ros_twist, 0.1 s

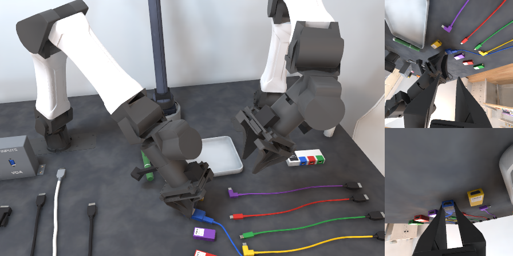R 351 18 14, 31 49 -82, -85 53 0, 21. L 359 144 151, 5 -65 -76, 95 26 -15, 36. Camera 788 -53 615, -76 14 -64, 17 98 0

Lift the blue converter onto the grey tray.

right_twist: {linear: {x: -0.005, y: 0.005, z: 0.002}, angular: {x: 0.03, y: 0.02, z: 0.08}}
right_gripper: {position: 0.011}
left_twist: {linear: {x: 0.005, y: -0.006, z: 0.005}, angular: {x: -0.05, y: -0.02, z: -0.07}}
left_gripper: {position: 0.036}
